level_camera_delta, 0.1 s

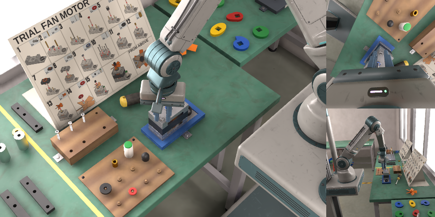R 2 1004 766, -1 100 0, -100 -1 7, 19. Base. Camera 1117, 0 78 62, 100 0 0

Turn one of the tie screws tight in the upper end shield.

R500500501500445500500 B500500500
